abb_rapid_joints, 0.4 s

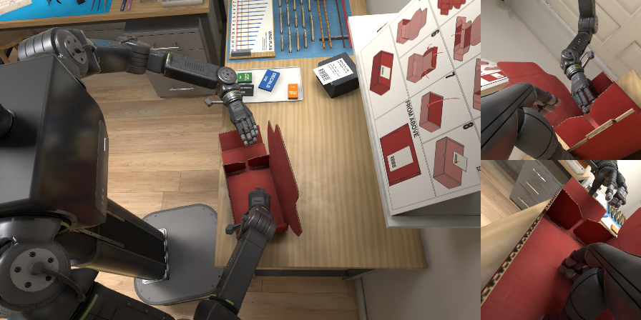R joints 37 32 -75 89 -112 42 143, 410 -30 814, 1 1 -100, 14 99 1, 60, tips 12 1 104, 18 74 105, 3 74 105, -10 77 102, -23 78 91. L joints 11 46 -36 76 138 -62 -110, 416 188 876, 13 -65 -75, -16 73 -66, 81, tips 13 10 103, 18 -89 104, 3 -89 105, -11 -90 102, -24 -87 86. Torso joints 840. Base. Camera 409 -300 1723, -2 44 -90, 98 -16 -10
T_ROB_R: MoveAbsJ [37.3,32.4,-75.4,89.4,-111.6,41.7,142.8], vmax, fine, tool0;
T_ROB_R: g_MoveTo 60.4;
T_ROB_R: Set_thumb [12.3,1.3,103.9];
T_ROB_R: Set_index [17.6,74.0,105.2];
T_ROB_R: Set_middle [3.2,74.5,104.6];
T_ROB_R: Set_ring [-10.3,76.9,102.3];
T_ROB_R: Set_little [-23.2,78.1,90.6];
T_ROB_L: MoveAbsJ [10.8,45.7,-35.5,76.5,137.6,-61.5,-110.5], vmax, fine, tool0;
T_ROB_L: g_MoveTo 80.6;
T_ROB_L: Set_thumb [12.6,10.4,103.3];
T_ROB_L: Set_index [18.1,-89.1,104.3];
T_ROB_L: Set_middle [3.4,-89.3,105.3];
T_ROB_L: Set_ring [-10.6,-90.2,102.3];
T_ROB_L: Set_little [-23.8,-87.5,86.0];
Set_torso [839.9];
Set_base [0.0,0.0,0.0];

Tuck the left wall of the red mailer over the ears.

T_ROB_R: MoveAbsJ [36.9,31.8,-75.8,87.5,-111.0,41.1,141.4], vmax, fine, tool0;
T_ROB_R: g_MoveTo 60.1;
T_ROB_R: Set_thumb [12.4,2.8,104.2];
T_ROB_R: Set_index [17.5,75.4,105.3];
T_ROB_R: Set_middle [3.1,75.5,105.7];
T_ROB_R: Set_ring [-10.3,77.2,101.7];
T_ROB_R: Set_little [-23.1,78.3,90.7];
T_ROB_L: MoveAbsJ [13.6,50.3,-39.8,92.7,129.6,-48.7,-95.1], vmax, fine, tool0;
T_ROB_L: Set_thumb [12.8,8.8,104.0];
T_ROB_L: Set_index [18.1,-89.2,104.3];
T_ROB_L: Set_middle [3.6,-88.9,105.5];
T_ROB_L: Set_ring [-10.5,-89.6,102.2];
T_ROB_L: Set_little [-23.6,-86.9,86.3];
Set_torso [839.0];
